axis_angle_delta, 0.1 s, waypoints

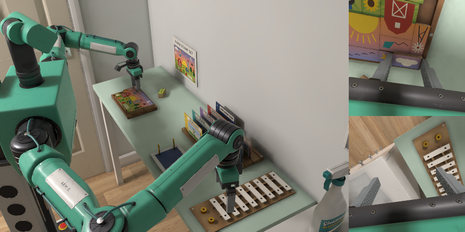R 601 -399 221, 0 0 -100, 0 100 0, 110. L 390 601 46, 1 0 -100, -31 95 0, 54. Base. Camera 393 -1112 1004, 9 82 -57, 99 -15 -6

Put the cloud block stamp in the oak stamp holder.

right rotation: 0.48 -0.88 0.03 0.1
left position: 0.0 0.0 0.0; rotation: 0.71 -0.48 -0.52 0.3; gripper: 4.4
base: 0.0 0.0 0.0
